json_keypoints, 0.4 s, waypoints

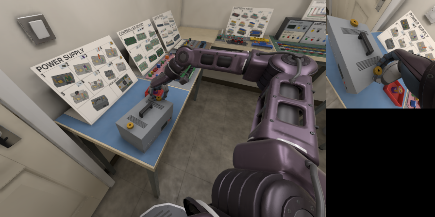R 483 -239 128, 0 -1 -100, 56 83 -1, 25, tips 13 20 104, 20 58 105, 5 58 106, -8 33 53, -19 34 47. Base. Head -31 46. Camera 120 -45 482, 60 -36 -72, -51 -86 0
{"arm": {"points": [482.8, -238.5, 248.3, 469.7, -258.1, 128.5, 495.3, -220.5, 128.1], "thumb": [12.8, 20.3, 104.4], "index": [20.1, 58.2, 105.5], "middle": [5.2, 58.5, 105.6], "ring": [-8.5, 33.4, 53.0], "little": [-18.6, 33.9, 47.1]}, "base": [0.0, 0.0, 0.000], "head": [-0.537, 0.798]}

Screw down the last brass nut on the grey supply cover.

{"arm": {"points": [482.9, -238.3, 248.3, 486.2, -261.1, 128.4, 479.2, -215.9, 128.3], "thumb": [12.7, 20.4, 104.4], "index": [19.9, 58.7, 105.5], "middle": [5.2, 58.5, 105.5], "ring": [-8.4, 33.3, 54.3], "little": [-18.5, 33.9, 48.0]}, "base": [-0.1, 0.1, 0.000]}
